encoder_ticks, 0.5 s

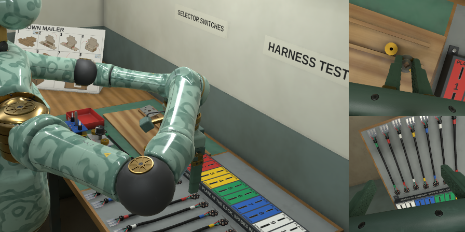R joints 102 72 -80 124 145 -127 98, 381 -322 234, 0 0 -100, 0 100 0, 110. L joints 80 15 -76 59 82 -90 -104, 666 127 68, 35 3 -94, 10 -100 0, 17. Torso joints 334. Base. Camera -77 -1044 764, 47 78 -41, 87 -49 6
3213,2867,1138,3455,3696,607,3164,110,2956,2214,1182,2714,2983,1024,868,17,334,0,0,2048

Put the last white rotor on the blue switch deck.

3213,2866,1138,3456,3695,607,3164,110,3007,2374,1112,3055,3187,690,1649,11,333,0,0,2048
